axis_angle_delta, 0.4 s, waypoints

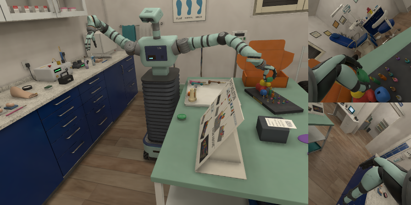R 391 -400 397, 0 0 -100, 100 0 0, 81, tips 13 -10 103, 18 89 104, 3 90 105. L 314 819 147, -9 18 -98, 44 -88 -20, 43, tips 13 -12 104, 18 -66 105, 3 -67 105. Base. Camera 1633 438 600, -86 -27 -44, -27 96 -8

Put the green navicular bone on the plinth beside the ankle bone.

right position: 0.0 -0.1 -0.1; rotation: -0.84 0.55 -0.02 0.2; thumb: 0.0 0.0 0.0
left position: -2.0 2.6 -3.1; rotation: 0.03 -0.06 -1.00 8.1; gripper: 2.8; thumb: 0.2 -1.7 -0.2; index: -0.1 1.1 -0.2; middle: 0.1 0.7 -0.1
base: 0.0 0.0 0.0
